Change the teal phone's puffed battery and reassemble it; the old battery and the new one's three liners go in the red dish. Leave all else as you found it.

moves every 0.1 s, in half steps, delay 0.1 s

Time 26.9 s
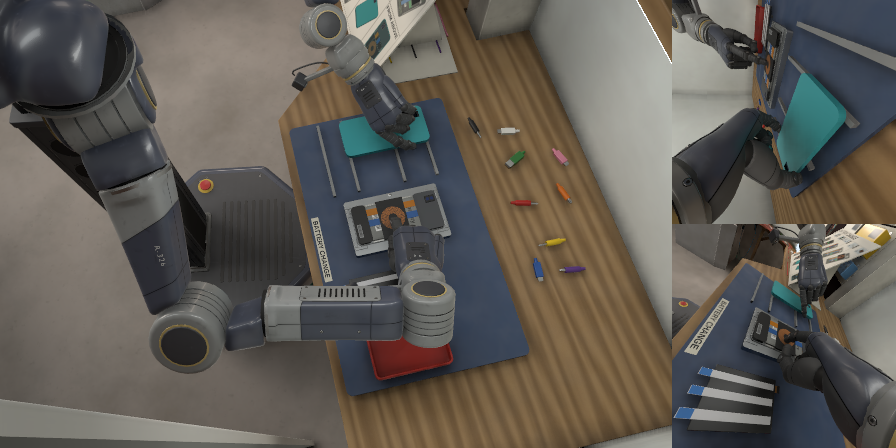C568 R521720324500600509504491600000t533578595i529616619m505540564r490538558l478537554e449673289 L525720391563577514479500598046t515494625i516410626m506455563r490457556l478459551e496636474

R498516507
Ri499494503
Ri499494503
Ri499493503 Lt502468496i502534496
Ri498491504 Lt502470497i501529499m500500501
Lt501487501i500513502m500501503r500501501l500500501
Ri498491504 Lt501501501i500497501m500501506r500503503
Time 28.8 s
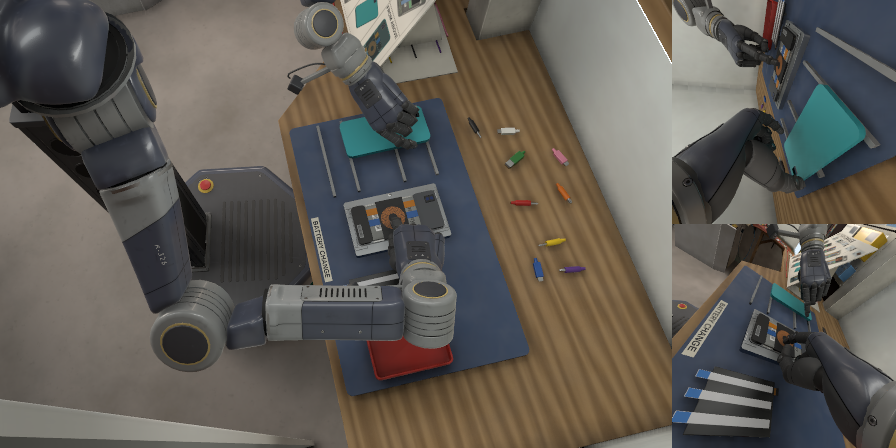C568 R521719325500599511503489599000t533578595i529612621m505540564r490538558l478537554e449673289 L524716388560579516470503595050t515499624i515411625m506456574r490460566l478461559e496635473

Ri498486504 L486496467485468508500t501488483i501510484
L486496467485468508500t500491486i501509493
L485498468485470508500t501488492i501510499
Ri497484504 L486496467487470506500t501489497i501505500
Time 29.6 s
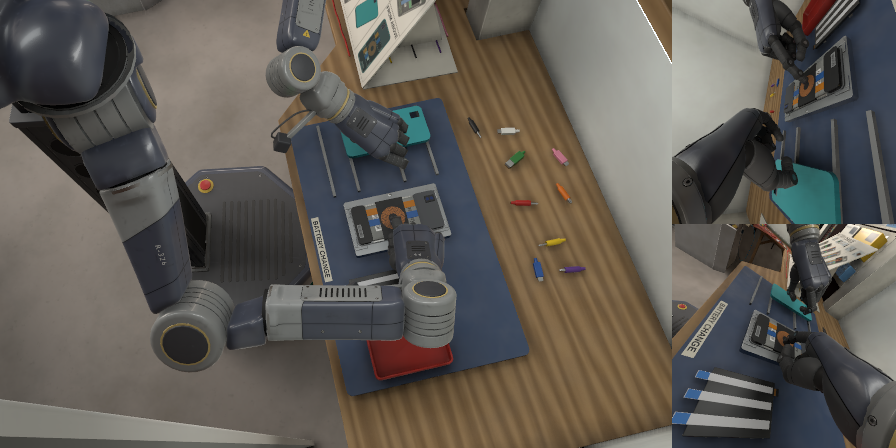C568 R521719326500599511503489599000t533578595i529611620m505540564r490538558l478537554e449674289 L517715373539589522428515568015t517475606i518434607m506456574r490460566l478461559e495652456

Ri498483505 L486496467485470508500t500499500i500501500m500500501
L486496467485470508500t501490497i502509496m500500497r500500498l501500498
L485498468487468506500t500498500i500499500m500500499r500501500l501500500
L485498468487468506500t500500501i499497501l500500501
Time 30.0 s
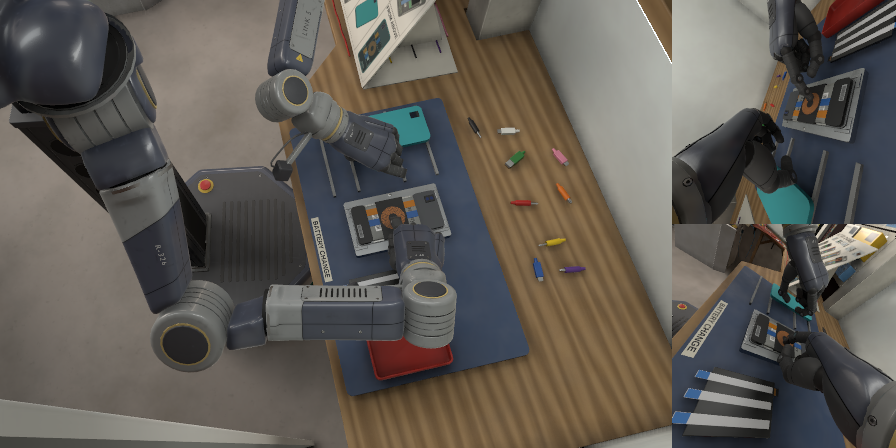C568 R521719325500599511503489599000t533578595i529611621m505540564r490538558l478537554e449673289 L513714365529594520413517546009t517471605i519438606m506457573r490459565l479461558e493659446

Ri497482506 L486498469485470508500
L486496469485470508500m500500501
L486496469485468508500e487506453
Ri497483505 L486498469485468508500e487502453
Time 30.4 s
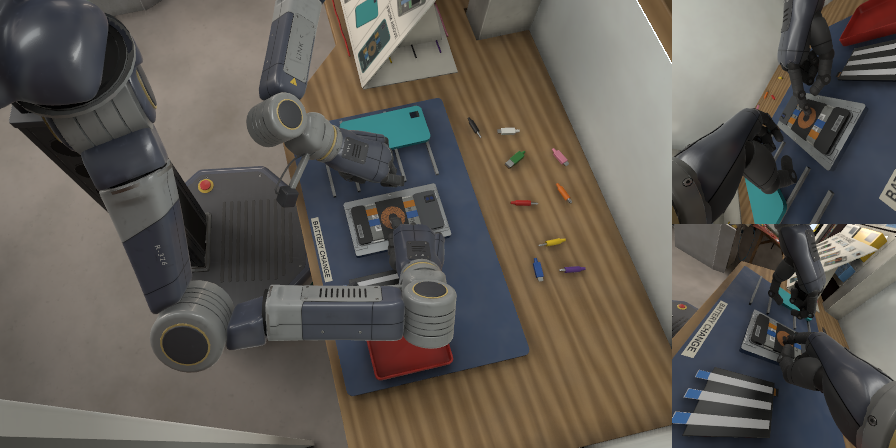C568 R521719325500599511503489599000t533578595i529611621m505540564r490538558l478537554e449673289 L510714358518597515404515522013t517473606i517433607m506457574r490460566l478461560e489663435

Ri497482505 L488498468487468506500
L485496468485470508500
Ri497482504 L483496469485470508500
L486500472487470506500
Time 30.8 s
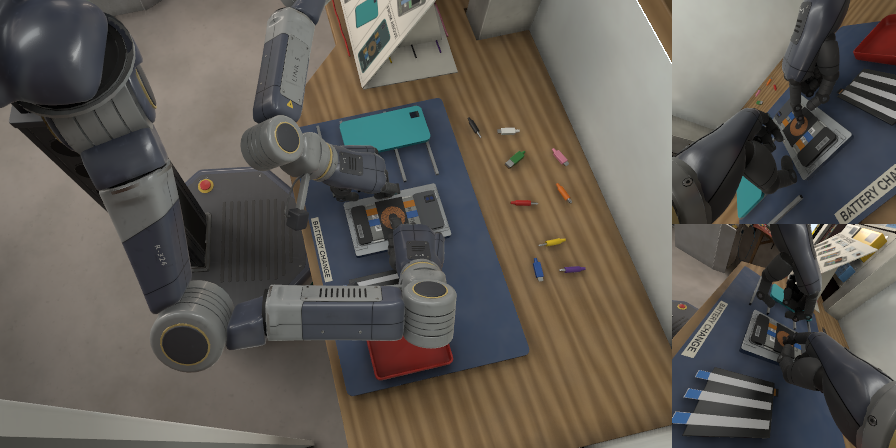C568 R521719325500599511503489599000t533578595i529611621m505540564r490538558l478537554e449673289 L506713350510599508401510497013t517473607i517433607m506457574r490460566l478461560e486664425

L489504475488474505500
L492516485493484504500
L496526493496492501500
L499518499
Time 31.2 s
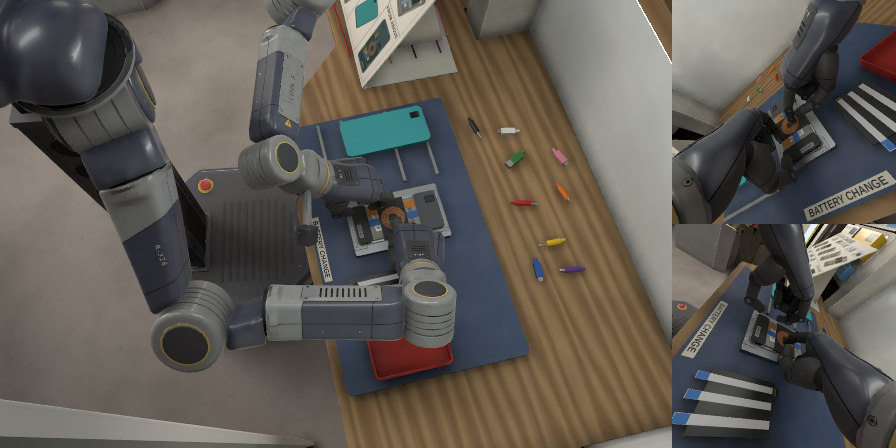C568 R521719326500599511503489599000t533578595i529611621m505540564r490538558l478537554e449673289 L504716345505600502402505480013t517473607i517433607m506457574r490460566l478461560e482665418

Ri498481505
L500500500
hold
hold
Ri497481505 L500508500
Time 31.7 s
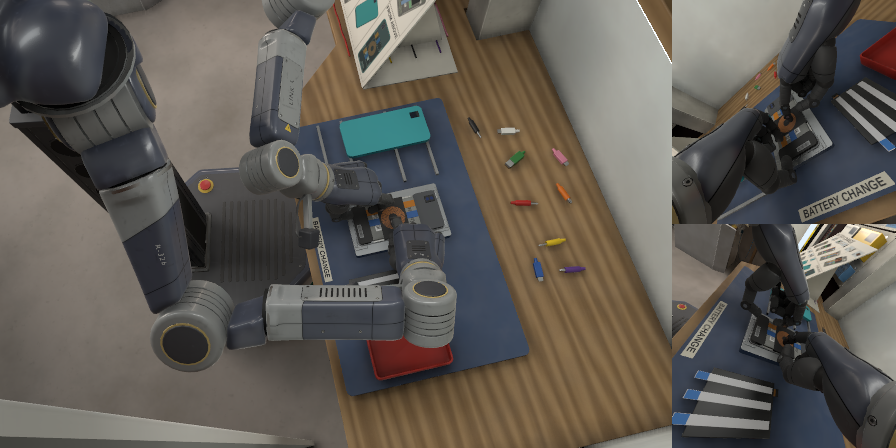C568 R521719326500599511503489599000t533578595i529610621m505540564r490538558l478537554e449673289 L504717345505600502402506479013t517473607i517433607m506457574r490460566l478461560e481666417

L500518500
L500518500
L501514501
L500508500499500501500
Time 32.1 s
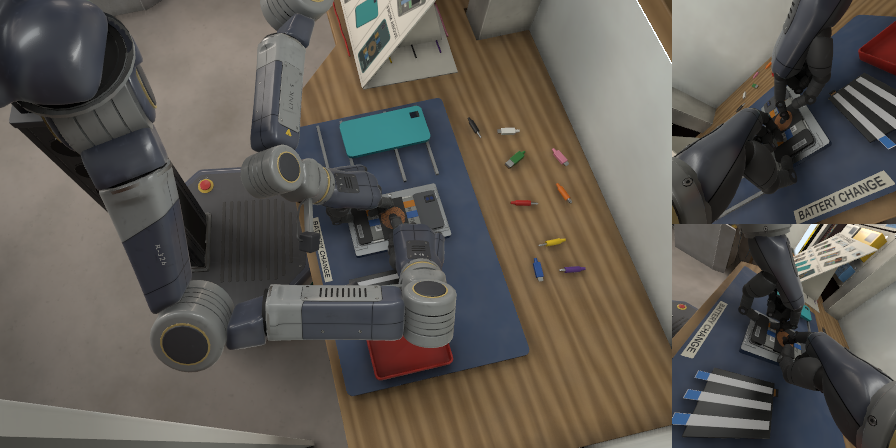C568 R521719326500599511503489599000t533578595i529610621m505540564r490538558l478537554e449673289 L504721345505600502402506479013t517473607i517433607m506457574r490460566l478461560e480666417

hold
Ri497480505 Li500500501
hold
Li500503501
Li500504501
hold
Li500505501
Lt500498500i500501500
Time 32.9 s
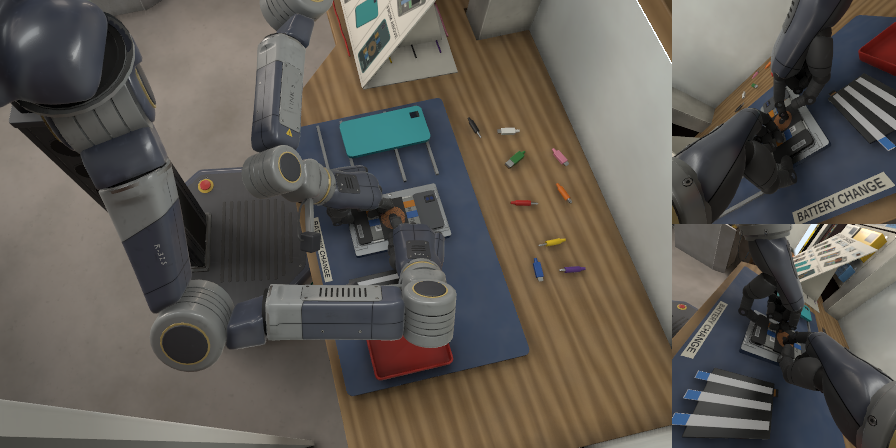C568 R521719326500599511503489599000t533578595i529610621m505540564r490538558l478537554e449673289 L504721345505600501402505479012t517473607i518436607m506457574r490460566l478461560e480667417

Lt500496499i500502499m500500498r500499498l501500498
Lt501495498i501502498m500500497r500500497l501500497
Li501503499m500500497
L500504503m500500497r500500497l500500497
Lm500500497r500500497
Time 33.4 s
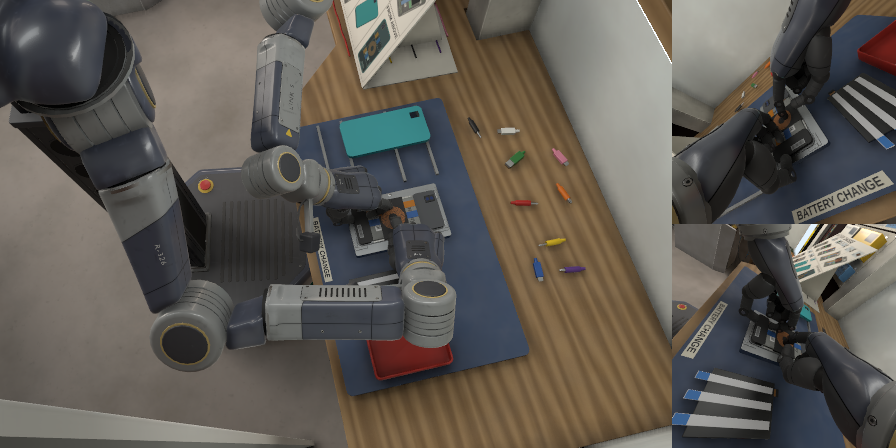C568 R521719326500599511503489599000t533578595i528610621m505540564r490538558l478537554e449673289 L504721345505600501402505479010t517471606i518436607m506457572r490460563l479461557e480667417

Lt500497499i500504499m500500497l500499498
Ri498479506 Lm500500497r500499498l500499498
hold
hold
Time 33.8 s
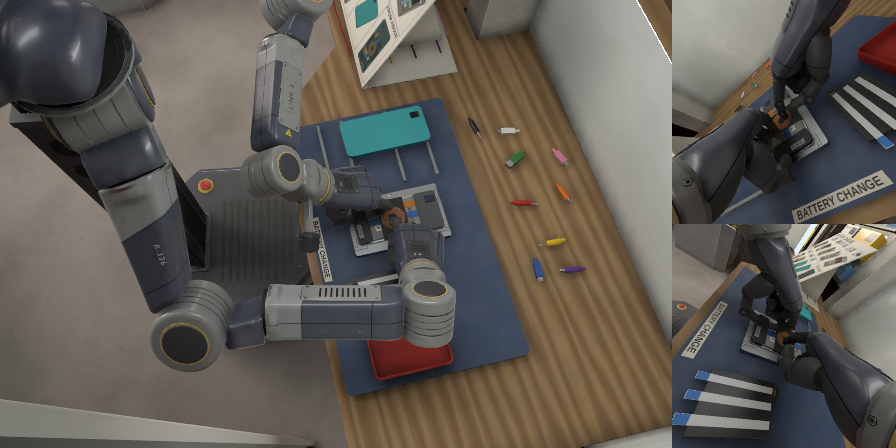C568 R521719326500599511503489599000t533578595i529610622m505540564r490538558l478537554e449673289 L504721345505600501402505479010t517471606i518436607m506457567r491460560l479460554e480667417

Ri498481505 L501502504m500499499r499499499l500499499
hold
L501500504
L501496504
Ri498482504
L500494503
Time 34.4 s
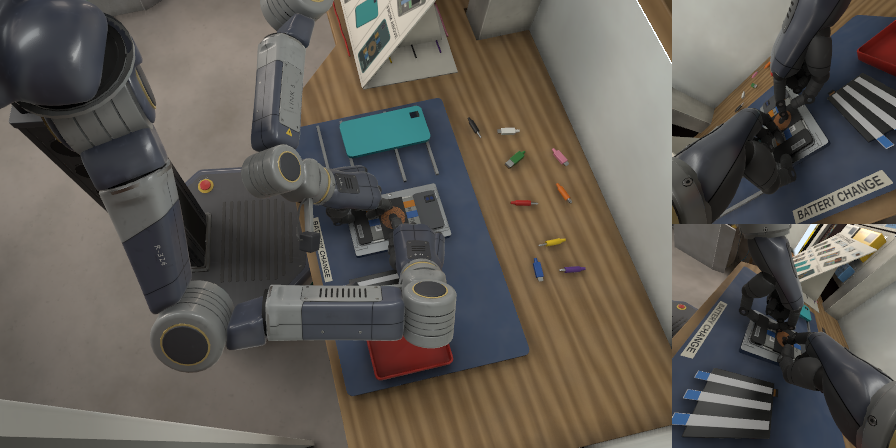C568 R521719326500599511503489599000t533578595i529610622m505540564r490538558l478537554e449673289 L504720345505600501402505479010t517471606i518436608m506456566r490458559l478459553e480667417

L500490503
Ri497480505 L501488501e509490498
L501490501
L499490501t500498499
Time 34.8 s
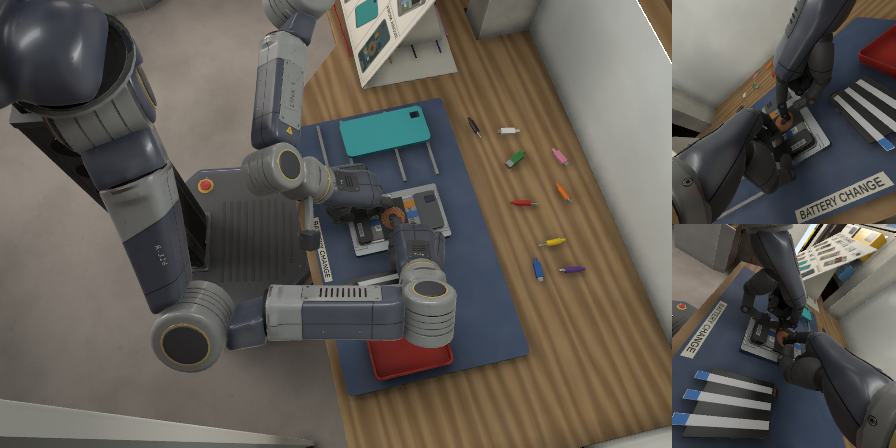C568 R521719326500599511503489599000t533578595i529610621m505540564r490538558l478537554e449673289 L504719345505600501402505479010t517471606i518436608m506456566r490458559l478459553e481666417

L493484501
Ri497480504 L483482502
L457490500
L433502500
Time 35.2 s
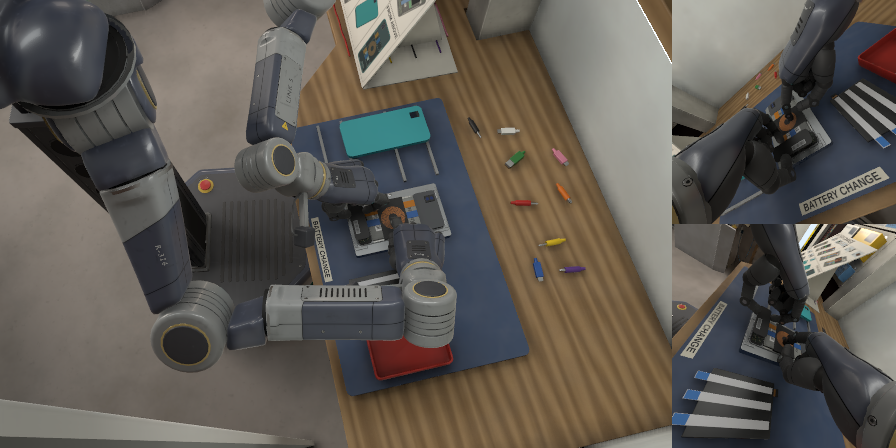C568 R521719326500599511503489599000t533578595i529610621m505540564r490538558l478537554e449674289 L501716345505600501402505479010t517471607i518436608m506456566r490458559l478459553e481665417

Ri497480505 L426514501
Ri497479505 L433522500
L459530499e485510489
L484536501
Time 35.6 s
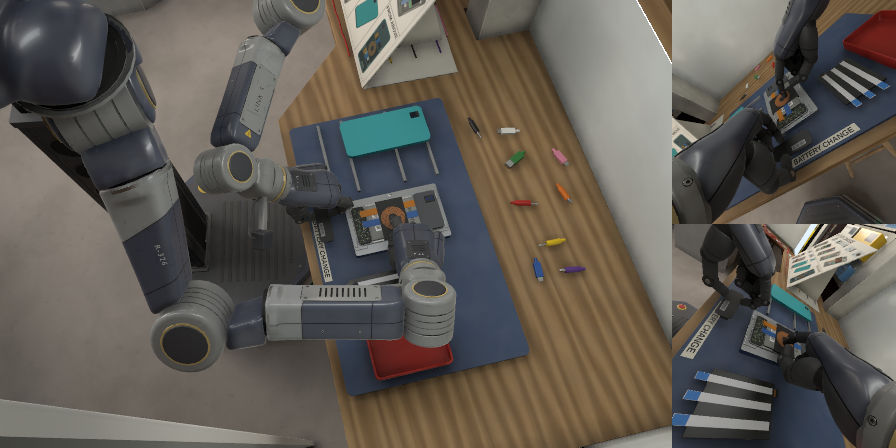C568 R521719326500599511503489599000t533578595i529610621m505540564r490538558l478537554e449674289 L486719345505600501402505479010t517471607i518436608m506456566r490458559l478459553e477669415

L499528501
L501518501
L501510501
hold
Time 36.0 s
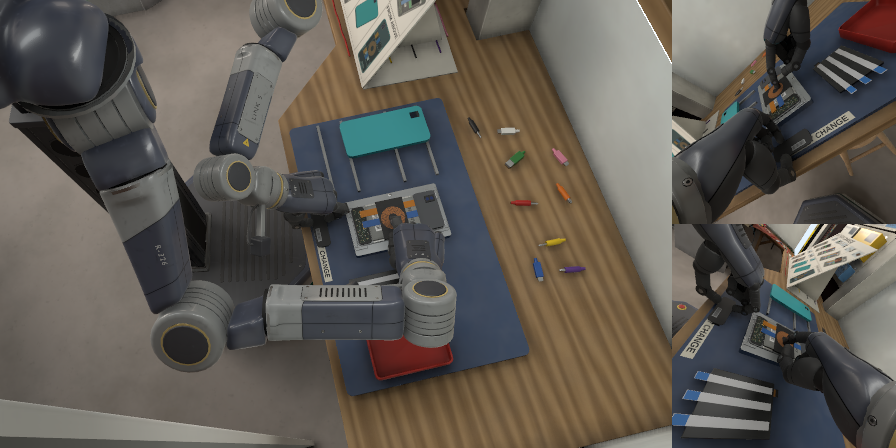C568 R521719326500599511503489599000t533578595i529610621m505540564r490538558l478537554e449674289 L486724345505600501402505479010t517470606i518436608m506456566r490458559l478459553e475671415

hold
Lt500499500i500502499
Ri497478506 L499500501t500500501i500501500
Lt500502500i500499500
Ri497479506 L500498500t500504501i500497500
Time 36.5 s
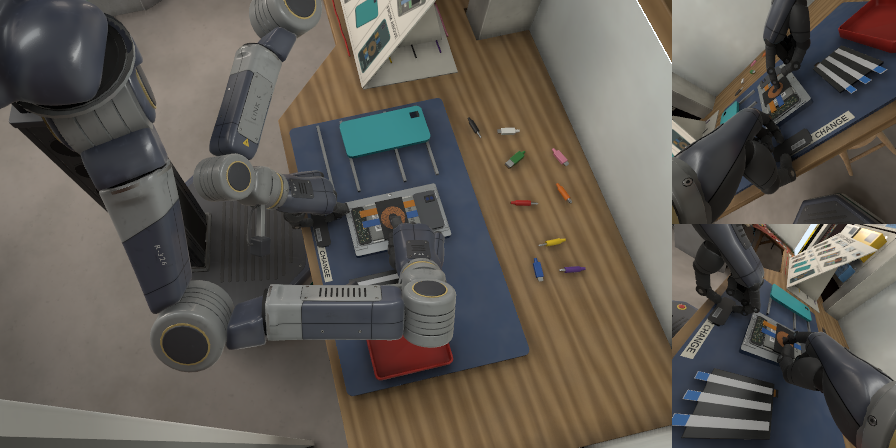C568 R521719326500599511503489599000t533578595i529610621m505540564r490538558l478537554e449674289 L486724345505600501402505479010t517470606i518436608m506456566r490458559l478459553e475671415

L501496501t499505500i499495500
L500494503t499507500i499491500m500500502r500500502l500500501
Ri497479505 L499492501i499492500m500501505l501502503
L500490500t500504500i499496500m500500505
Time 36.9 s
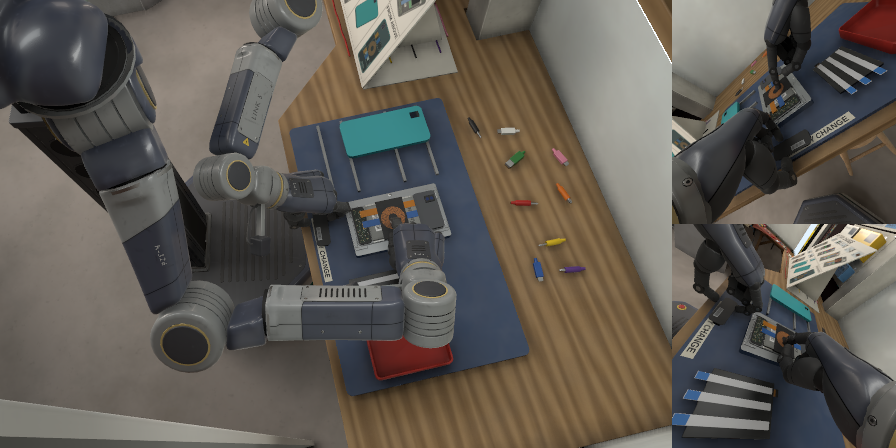C568 R521719326500599511503489599000t533578595i529610622m505540564r490538558l478537554e449674289 L486724345505600501402505479018t516476607i517430608m506456566r490459559l478459553e475671415

L500486500i500499500m500500505r500500502l500500502
Ri497479504 L501480501r500500502l500500502
L507472505m500500502r500500502
Ri498481504 L518468508m500500501r500500502l500500502
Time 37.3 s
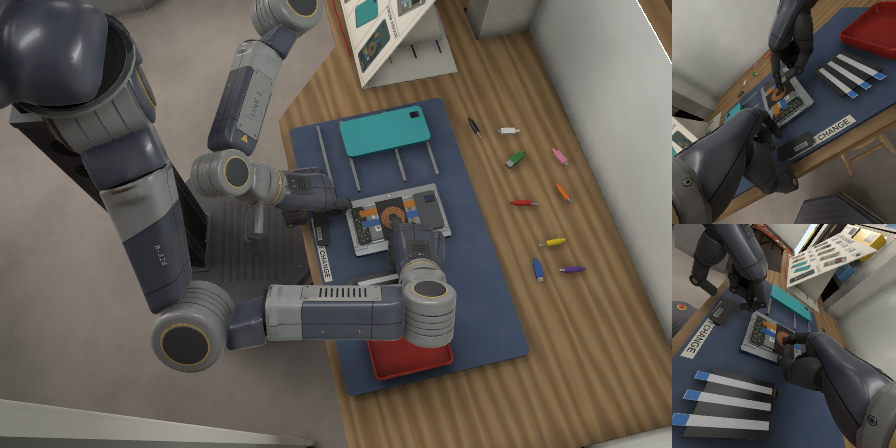C568 R521719326500599511503489599000t533578595i529610622m505540564r490538558l478537554e449674289 L486721345505600501402505479024t516480607i516426608m506456573r490459562l478460556e476670415

Ri498480504 L543474518500500503500r500500502l500500502
L565484528r500500502e529488536
L582488534500500503500m500500501e531486544
L589488536498500504500r500501501e530488546
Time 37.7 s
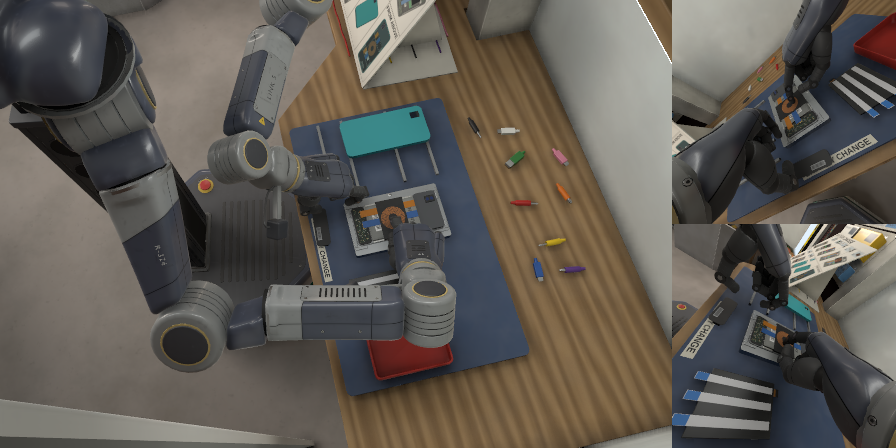C568 R521719326500599511503489599000t533578595i529610621m505540564r490538558l478537554e449674289 L495715349504600501402504479024t516480606i517426608m506456574r490459565l478461559e481668419

Ri497480505 L587490535498500504500e526488544
L588490529500500503500r500501501e522486534
L589492509500500503500e518478511
L589500488e514474485
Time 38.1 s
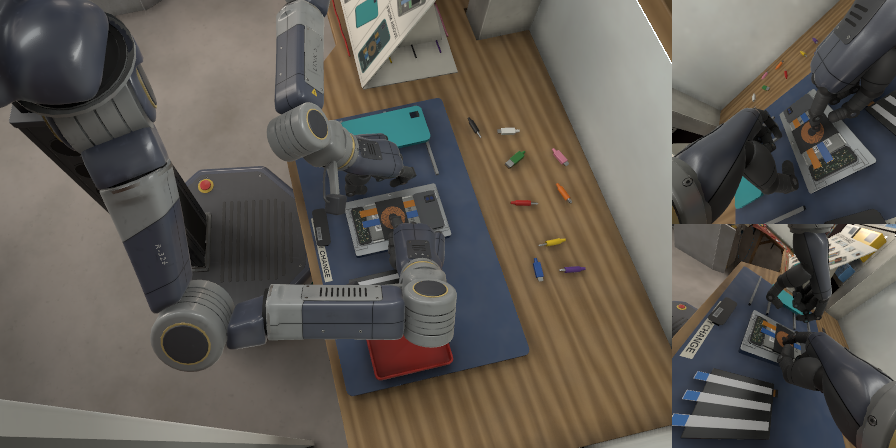C568 R521719326500599511503489599000t533578595i529610621m505540564r490538558l478537554e449674289 L514713356501600500402501479024t516480606i517426608m506456574r490460566l478461559e486665428

L578504470e506472462
Ri497480505 L562510464e498474453
L534520472
L512528489
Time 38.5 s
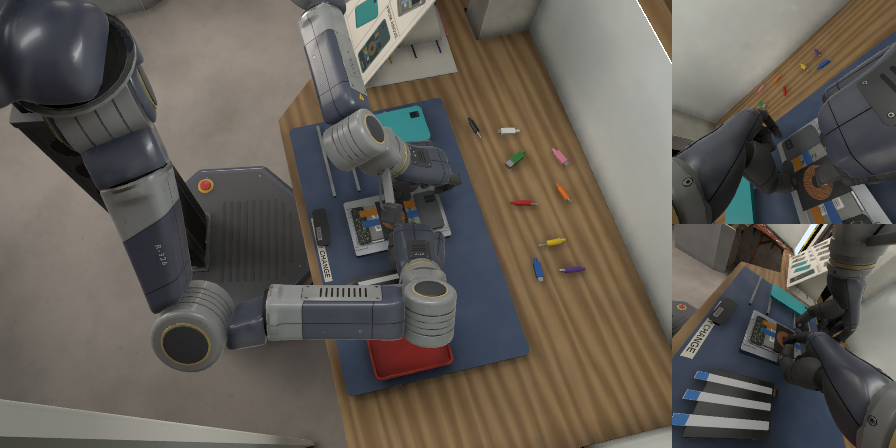C568 R521719326500599511503489599000t533578595i529610621m505540564r490538558l478537554e449673289 L531714350499600501402499479024t516480606i517426608m506456574r490460566l478461559e488659422

L501520499
hold
hold
hold
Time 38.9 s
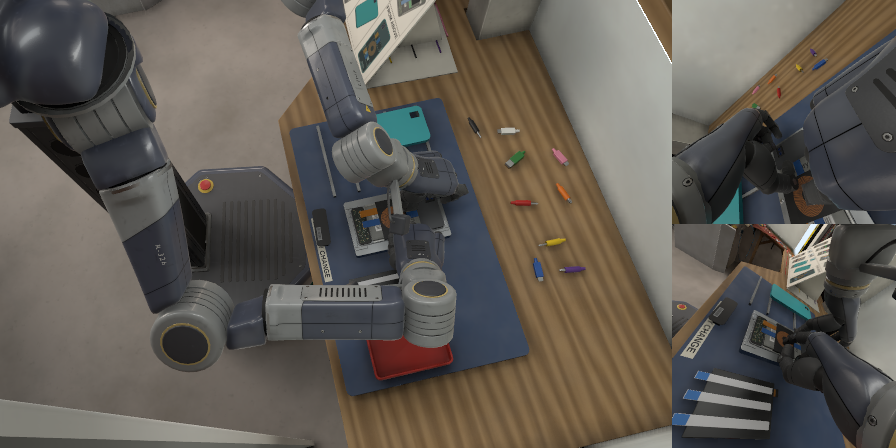C568 R521719326500599511503489599000t533578595i529610621m505540564r490538558l478537554e449673289 L533718349500600500402500479024t516480606i517426608m506456574r490460566l478461559e487659419

hold
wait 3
L497510500
L497518500
L499518501
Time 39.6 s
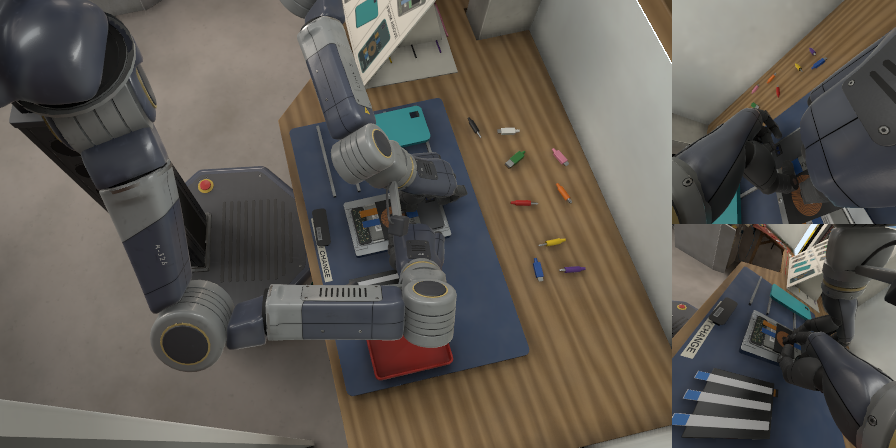C568 R521719326500599511503489599000t533578595i529610621m505540564r490538558l478537554e449673289 L533719349500600500402500479024t516480606i517426608m506456574r490460566l478461559e486659419

L500512503
hold
Ri497479506 L500506503
hold
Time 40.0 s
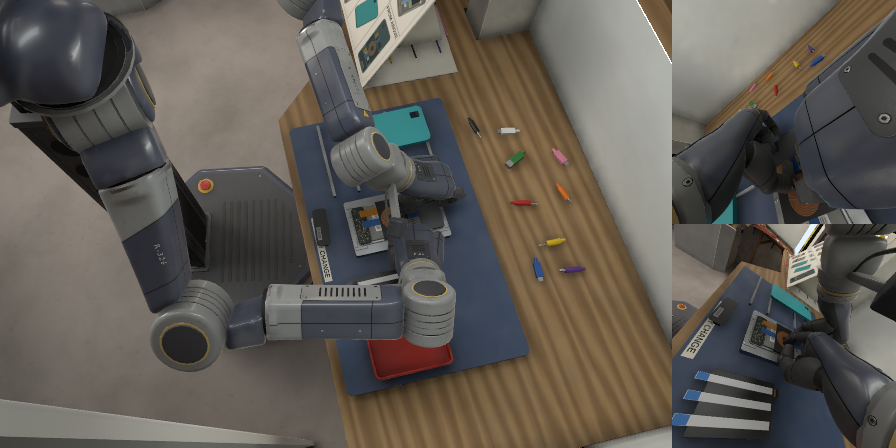C568 R521719326500599511503489599000t533578595i529610621m505540564r490538558l478537554e449673289 L533721349500600500402500479024t516480606i517426608m506456574r490460566l478461559e486660419

hold
Ri498481505 Lt501497501i501504500
Li501505500
Li499500500
Lt501495501
Li500499499
hold
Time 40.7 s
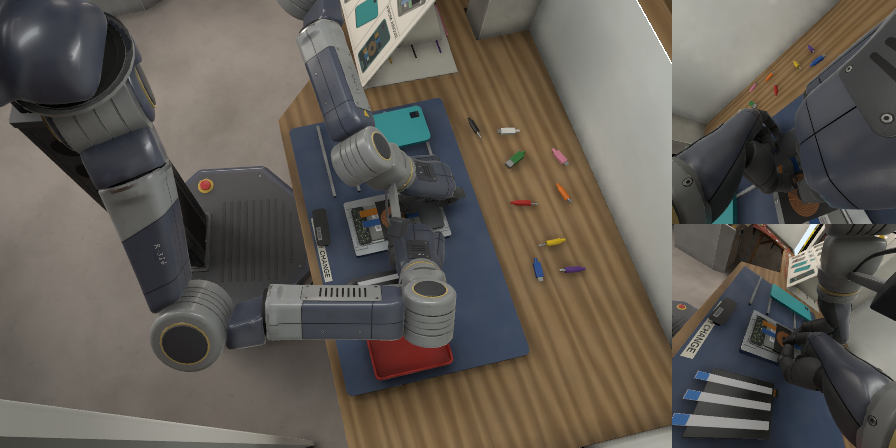C568 R521719326500599511503489599000t533578595i529610622m505540564r490538558l478537554e449673289 L533721349500600500402500479022t516479606i516427608m506456574r490460566l478461559e486660419

Ri498481504 L503506503500498500500
Ri498482504 Lt501497500
Lt501500500
Ri497480504 Lt500499500i500502500m500500499r500500499
L500506503t500497499i500505499m500500497r500500497l501500497
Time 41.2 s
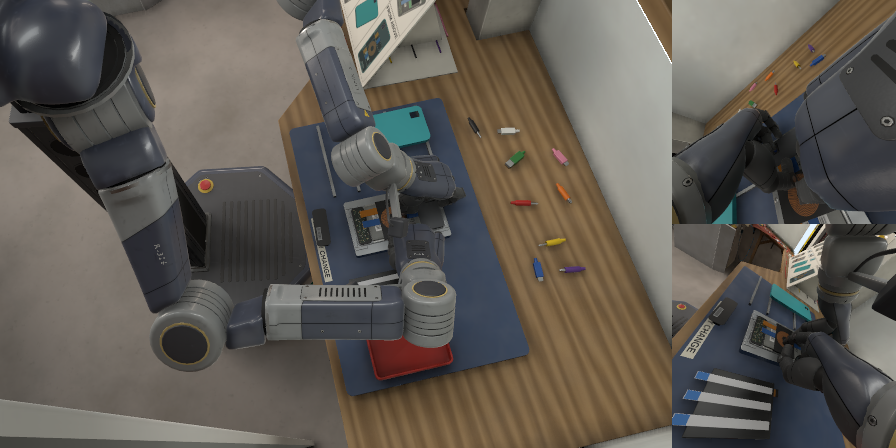C568 R521719326500599511503489599000t533578595i529610621m505540564r490538558l478537554e449673289 L533721349499600500402499479020t517477606i517427607m506456574r490460566l478461559e486660419

hold
Lt500497500m500500497r500500497
Lm500500497r500500497l500500498
Lm500500497l500500498
Lm500500497r500500497l500499498
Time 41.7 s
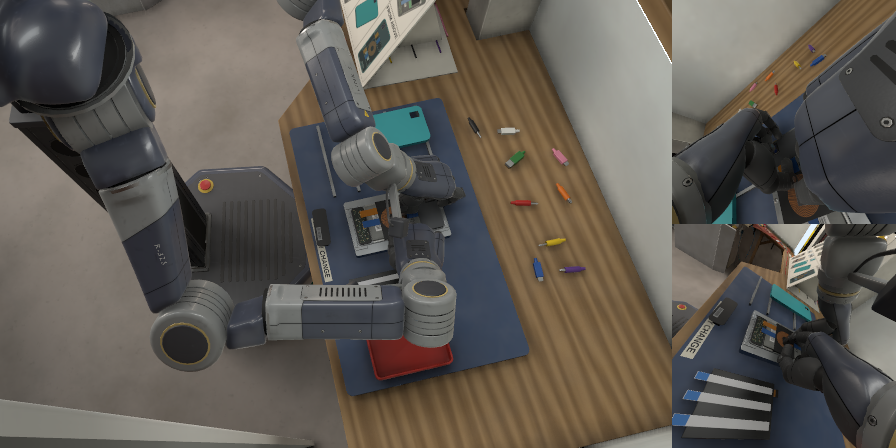C568 R521719326500599511503489599000t533578595i529610621m505540564r490538558l478537554e449673289 L533721349500600500402500479020t516477606i517428607m506456570r490460562l479460555e486660419

hold
Ri498481505 Lm500500497r500499498l500499499
hold
hold
L500504503
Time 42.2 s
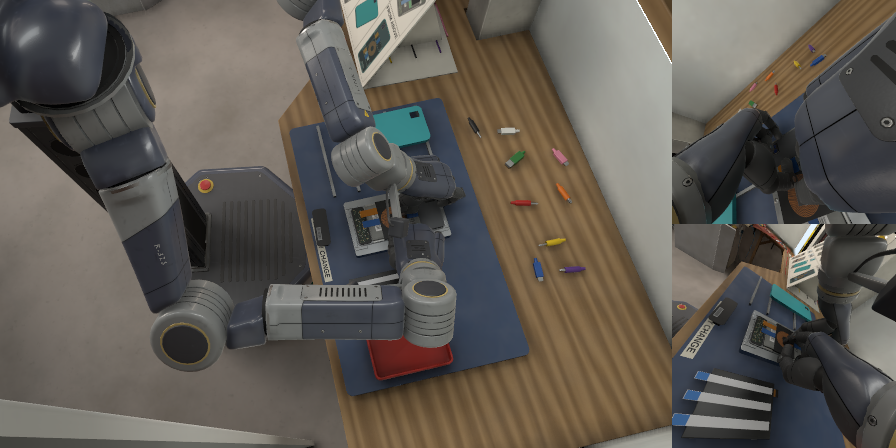C568 R521719326500599511503489599000t533578595i529610621m505540564r490538558l478537554e449673289 L533721349500600500402500479020t516477606i517428607m506456566r490459559l478459553e486660419

L500502503
Ri497480505 L499500501
L499498501
L499496501
L500494503
L500492503t501496499r500499499
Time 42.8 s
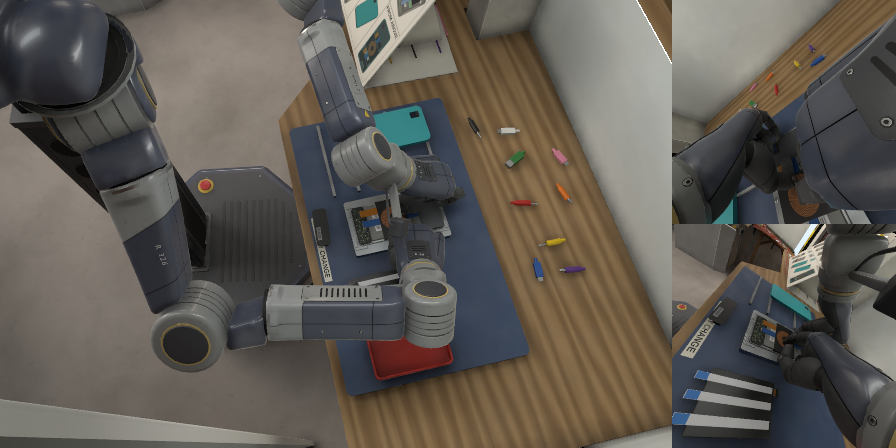C568 R521719326500599511503489599000t533578595i529610621m505540564r490538558l478537554e449673289 L533720349500600500402500479019t516476606i517429607m506456565r490459559l478459553e486660419

Ri497479505 L500492500
L500492500
L499490501
L494484502
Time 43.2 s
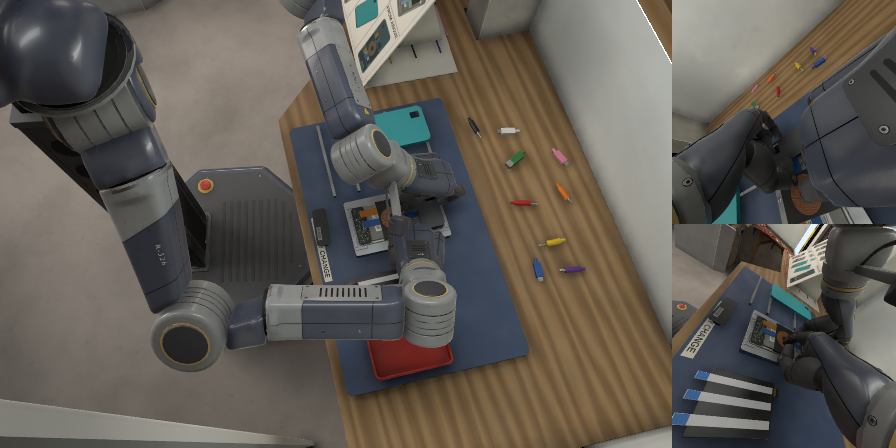C568 R521719326500599511503489599000t533578595i529610621m505540564r490538558l478537554e449673289 L533718349500600500402500479019t517476606i517428607m506456565r490458558l478459553e486660419

L484480506
L460488512
L434500519e498520528
L414504523e495526531
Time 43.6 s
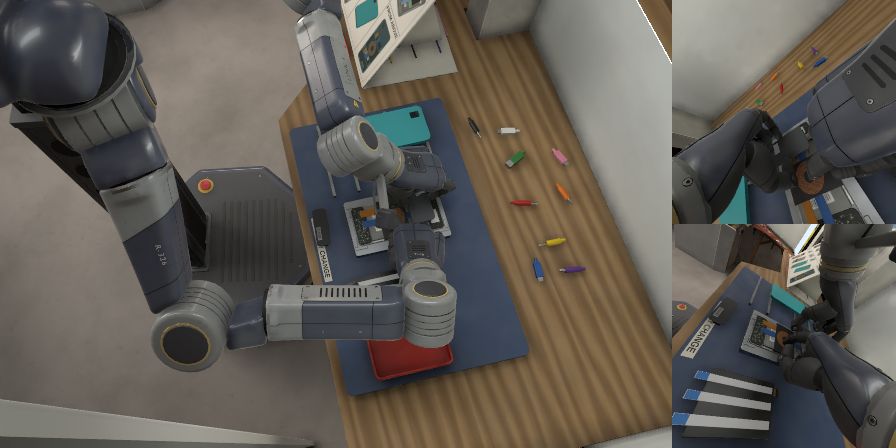C568 R521719326500599511503489599000t533578595i529610621m505540564r490538558l478537554e449673289 L526715351500600500402500479019t517476606i517428607m506456565r490458558l478459553e487661422

L401504527e487532528
L392506526e482534522
L392504526t498498499i501506498l500500499e479532516
L395504527t499497499m500499499r500499499e478532511
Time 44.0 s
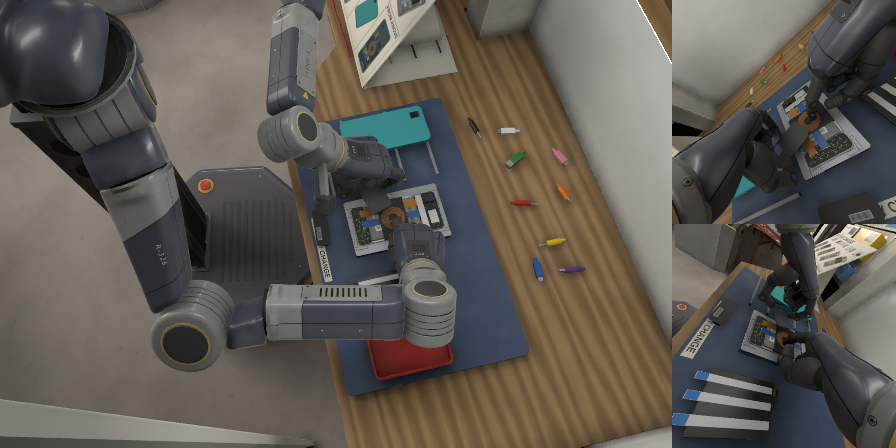C568 R521719326500599511503489599000t533578595i529610621m505540564r490538558l478537554e449673289 L504716356500600499402500479019t518476606i516427608m506456565r490458558l478459553e484667429

Ri497479506 L401506527e475530509
L412512525t500496499i501505499m500499498r500499498l500499498e474526504
L427518520e477522502
Ri497480505 L457528512
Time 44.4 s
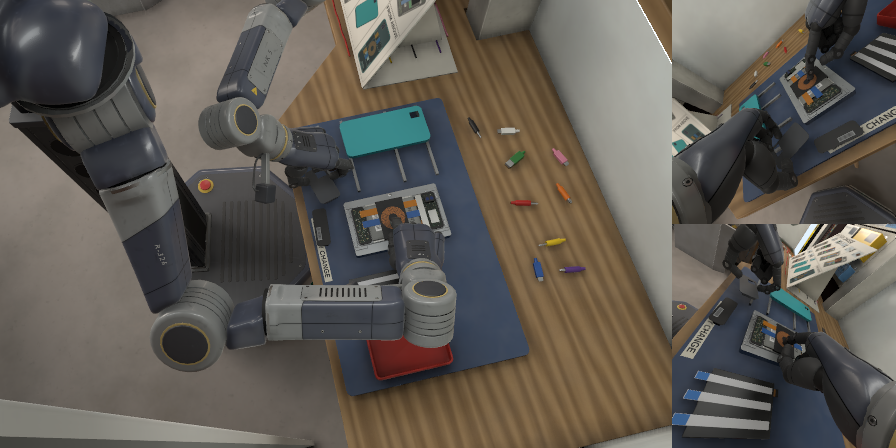C568 R521719326500599511503489599000t533578595i529610622m505540564r490538558l478537554e449673289 L484718362500600499402500479020t516477606i517428608m506455564r490457557l478459552e479674431

Ri497479505 L486536505
L499530501
Ri498479504 L500520500
L500510500
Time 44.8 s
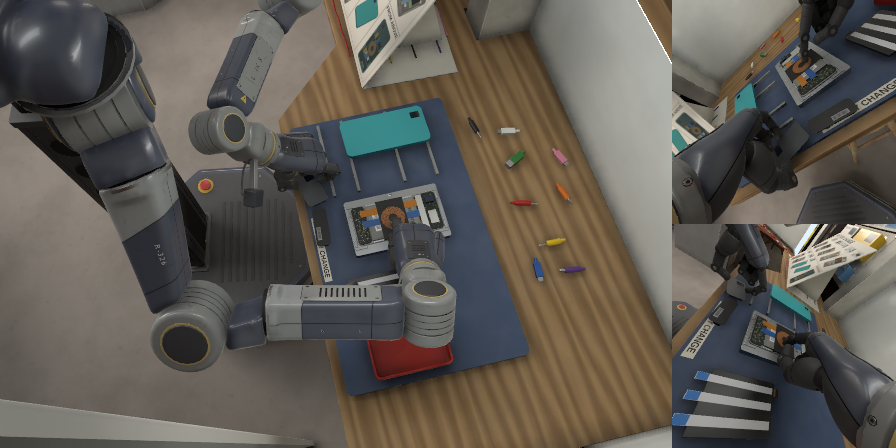C568 R521719326500599511503489599000t533578595i529610622m505540564r490538558l478537554e449673289 L480724363500600500402500479020t516477606i517428608m506455563r490457556l478458551e476677432

Ri498481504
Lm500501501r500500501l501500501
hold
Lt500497499i500503500
Lt500499500i500501500m500499500l499500500
L500502500t500501500i500499500m500499499r500500499l499500499
Lt500502500i500498500
L499500501t500504500i500496500
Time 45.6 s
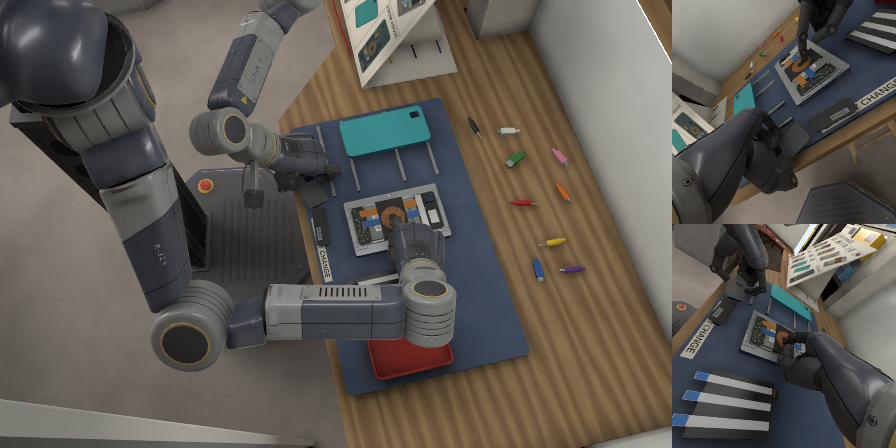C568 R521719326500599511503489599000t533578595i529609621m505540564r490538558l478537554e449673289 L481725363500600500402500478021t516477606i517428607m506455564r490457556l477458551e476677432

L499498501t499505500i499495500
L500494500t497507502i499495501m500501505r500500503l501502503
Ri497481504 L500492500t499505501m500500506r500501504l502503504
L500490500t501503501m500500506r500502507l501501504
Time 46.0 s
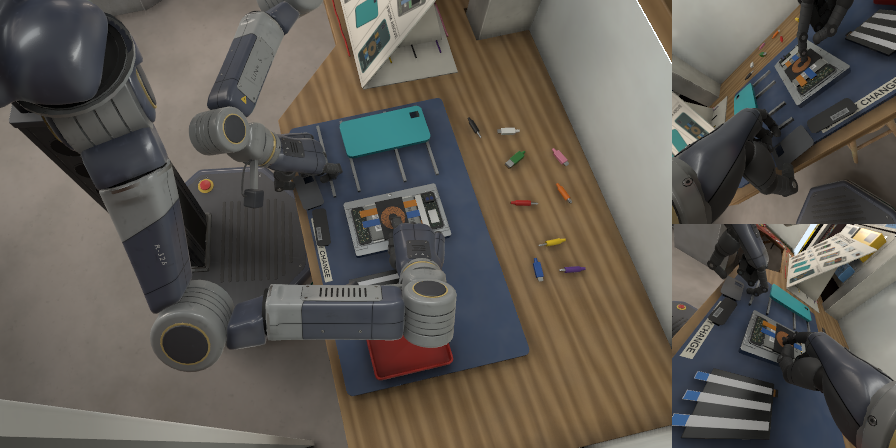C568 R521719326500599511503489599000t533578595i529610621m505540564r490538558l478537554e449673289 L480724363500600500402500479030t514484607i516422608m506455566r490458558l478460552e476677432

L500484500t502500500m500500505r499501504l500500502
Ri497481505 L500480500m500501504r499500503l500500502
L499476501m500501504r500500502
L500474503r500500502l500500502
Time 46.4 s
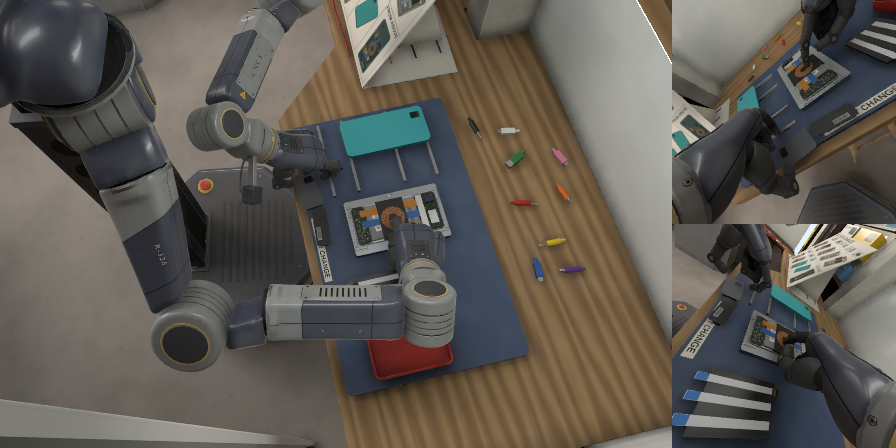C568 R521719326500599511503489599000t533578595i529610621m505540564r490538558l478537554e449673289 L480720363500600500402500479031t516485608i516421608m506456573r490459563l478461556e476677431

L501482501r500500502
Ll500500502
Lr500501501
Ri497480505 Lr500501501
Ll501500501
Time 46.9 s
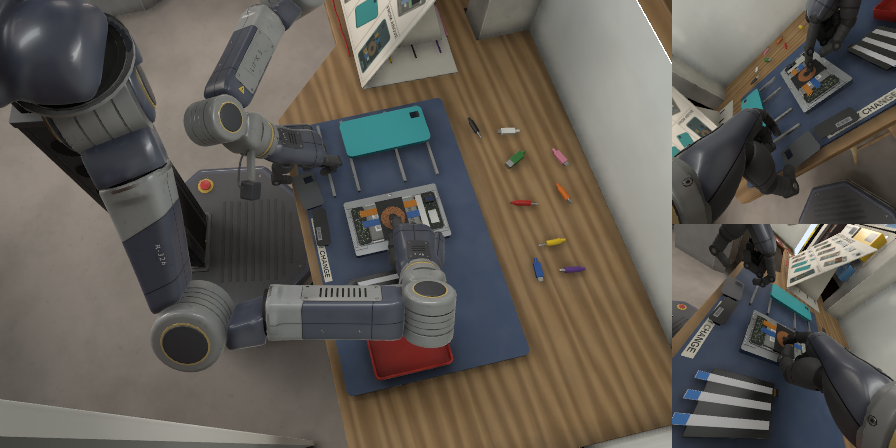C568 R521719326500599511503489599000t533578595i529610621m505540564r490538558l478537554e449673289 L481717363500600500402500479031t516485608i516421608m506456574r490460566l478461559e477676431

Lt500502504i499497506
L499500501t502509512i498488514
Lt500518515i499479515
Lt497523510i501479508
Lt500517504
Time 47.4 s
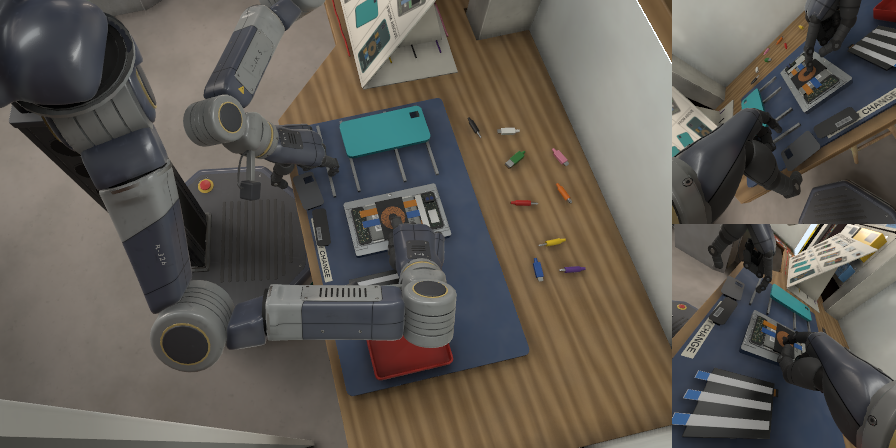C568 R521719326500599511503489599000t533578595i529610621m505540564r490538558l478537554e449673289 L480717363500600500402500479054t517499622i514402624m506456574r490460566l479461559e477676431

Lt500509500
Ri497479506 Lt500503500i500499500
hold
hold
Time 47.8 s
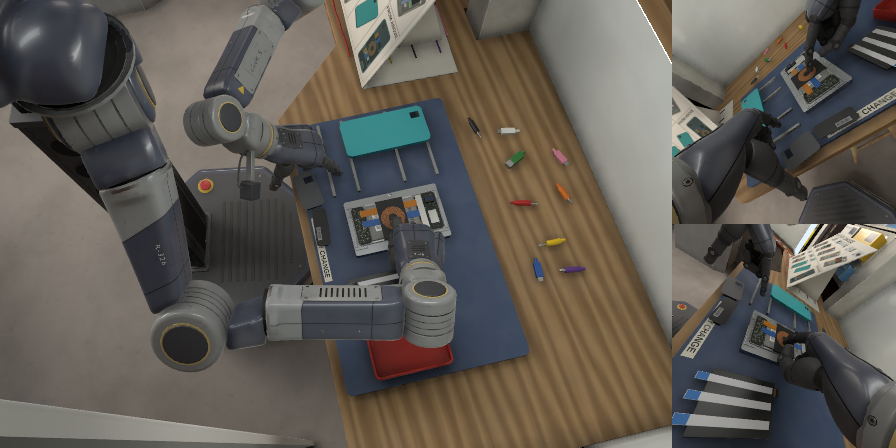C568 R521719326500599511503489599000t533578595i529610622m505540564r490538558l478537554e449673289 L480717363500600500402500479072t516512623i515394624m506456574r490460566l479461559e477676431

Ri497480505 L503480500500504500500t500494501i500504501e511488498
Ri498481505 L509462498499508501500t500486502i500511502e518482500
L520470495497518503500t500486501i500511501e522484515
L533486492494528502500i500513500
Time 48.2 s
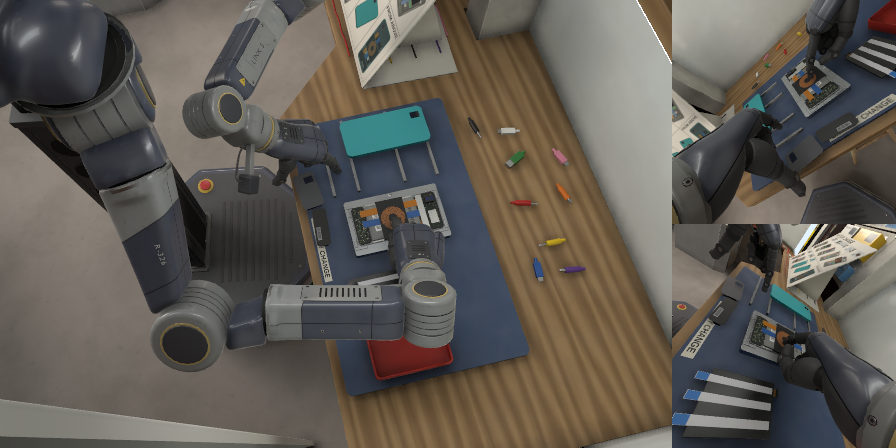C568 R521719326500599511503489599000t533578595i529610622m505540564r490538558l478537554e449673289 L482712362499600499401499483059t515504624i515403625m506456574r490460566l479461559e479674431

Ri497482504 L540496491493532504500i500511500
L540500491494534505500i500511500
Ri497482504 L539500489493536504500t500498498i500505500
Ri497481504 L540500488493536504500t500491500i500504500e517484546
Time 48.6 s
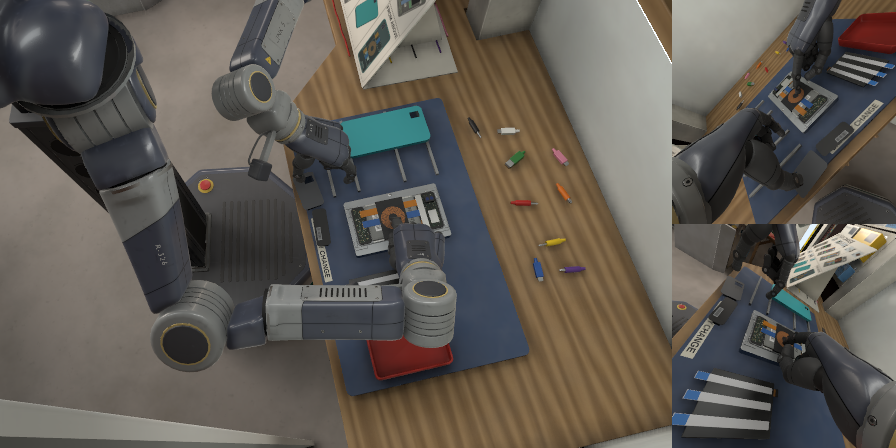C568 R521719326500599511503489599000t533578595i529610621m505540564r490538558l478537554e449674289 L490711360495600496400496509045t515496625i515417625m506456574r490460566l479461559e483671439

L542498490493536504500t500490500i501510499m500500499r500500499l500500499e516482545
L542500490491536505500t500498500i500501500m499500500r500499500l500500501e512484543
L542500490491536505500t500499500i500502500m499500500r500499500l500500501
L542500490493536504500t499499500i499496501m500500501r500500501l500500501
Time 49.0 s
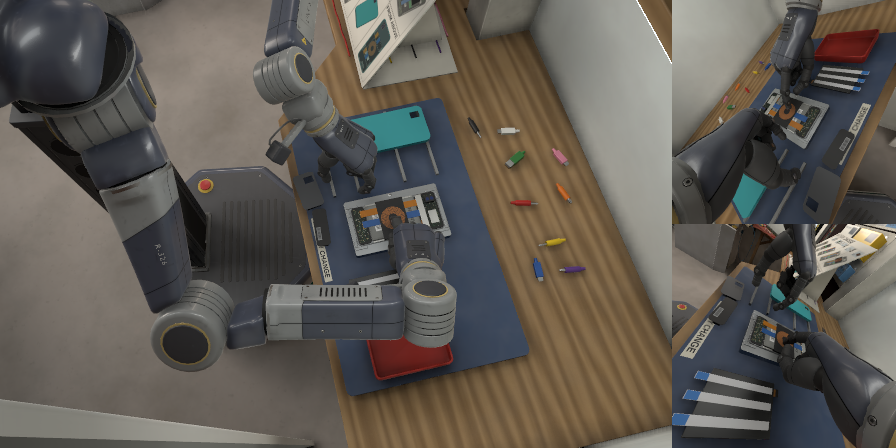C568 R521719326500599511503489599000t533578595i529610621m505540564r490538558l478537554e449673289 L499711357490599492407493536035t515489625i516422625m506456574r490460566l479461559e487668448

L540500488493534504500t500498500
Ri497481505 L540500488491534505500i500498500
L540500488491536505500
L542500490493536504500
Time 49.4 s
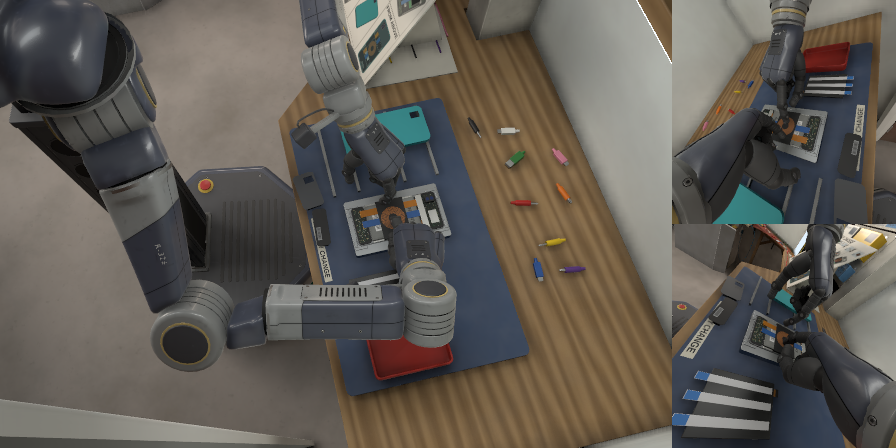C568 R521719326500599511503489599000t533578595i529610621m505540564r490538558l478537554e449673289 L508711354484598490421493560035t515487625i515420626m506456575r490460567l478461560e489664453

L542500490493536504500
L542500487493536504500
L542500487493536504500
L542500490493536504500
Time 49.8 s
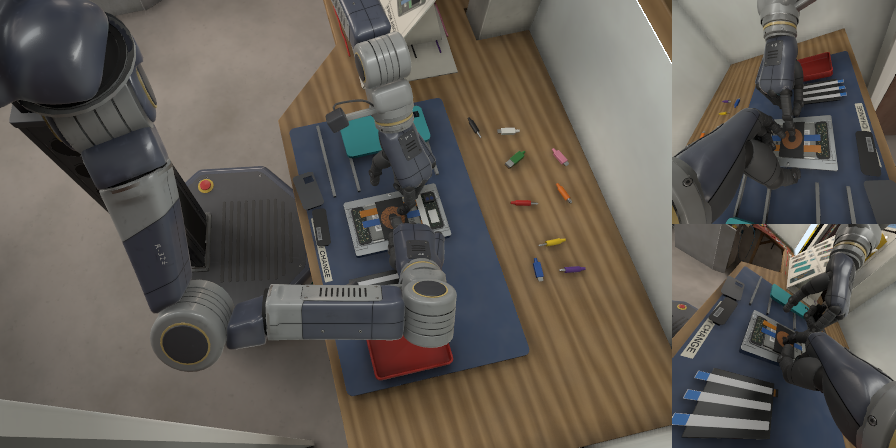C568 R521719326500599511503489599000t533578595i529610621m505540564r490538558l478537554e449673289 L517711351478597491440494580035t515487625i515419625m506456575r490460567l478461560e491660453

L540500488491536505500
L540500488493536504500
Ri497480505 L538500488493534504500
L533500489493530504500
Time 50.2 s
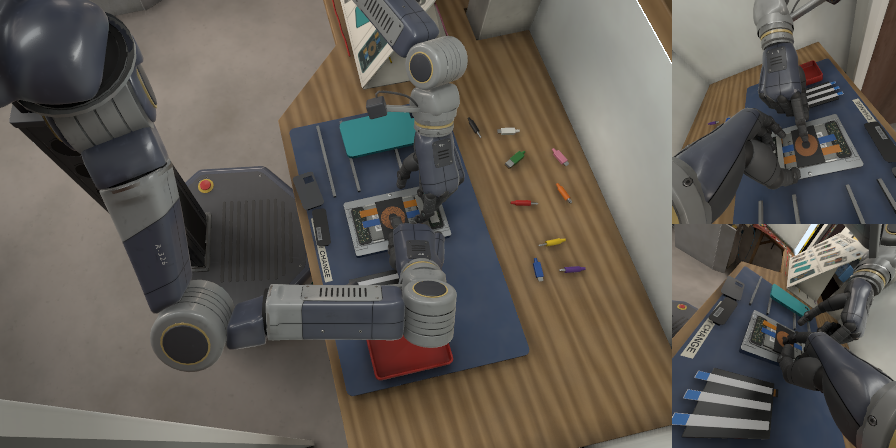C568 R521719326500599511503489599000t533578595i529610621m505540564r490538558l478537554e449673289 L526711348472596493464497593035t515487625i515419625m506456575r490460567l478461560e493658445

L526506493496522501500
L516510497497514500500
L506508500
L501504501500502500500
